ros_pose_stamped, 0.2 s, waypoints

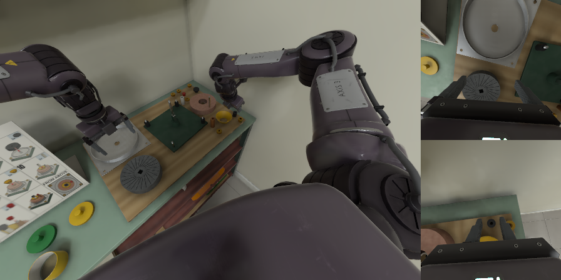R 579 -398 933, 15 -48 -87, -96 -29 -1, 39. L 540 149 1014, 0 0 -100, 50 -87 0, 110. Base. Head -25 54. Camera 123 -32 1440, 52 -25 -82, -43 -90 0
right_pose: {position: {x: 0.5789, y: -0.3981, z: 0.9326}, orientation: {x: 0.777, y: -0.574, z: 0.210, w: 0.151}}
right_gripper: {position: 0.0386}
left_pose: {position: {x: 0.5397, y: 0.1487, z: 1.0137}, orientation: {x: 0.966, y: 0.258, z: 0.002, w: 0.001}}
left_gripper: {position: 0.1100}
base: {forward: 0.0000, left: 0.0000, turn_left: 0.000}
head: {pan: -0.441, tilt: 0.951}

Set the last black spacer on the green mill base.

right_pose: {position: {x: 0.5789, y: -0.3981, z: 0.9266}, orientation: {x: 0.777, y: -0.574, z: 0.210, w: 0.151}}
left_pose: {position: {x: 0.5390, y: 0.1493, z: 1.0138}, orientation: {x: 0.965, y: 0.261, z: 0.002, w: 0.001}}
base: {forward: 0.0000, left: 0.0000, turn_left: -0.001}
head: {pan: -0.433, tilt: 0.952}
